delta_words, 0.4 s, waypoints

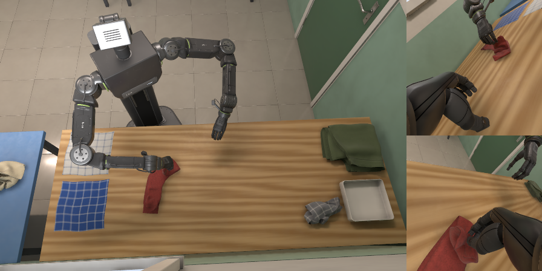R -206 1358 385, -17 98 -12, 82 21 54, 0, tips 14 36 102, 18 48 105, 4 47 104, -10 43 102, -23 45 92. L 70 1315 559, -6 99 -13, 38 14 91, 52, tips 12 -7 105, 18 -71 105, 3 -72 105, -11 -72 102, -23 -72 92. Base. Camera 2217, 0 92 38, 100 0 0

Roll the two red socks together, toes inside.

R right 15 up 1 away 11 tipnear 3 tipleft 4t501507497i499493497m500499500r500500500l500501500 L right 0 tipaway 0 close 1t500499500i500500500m500501500r500500500l499497499 B500500500
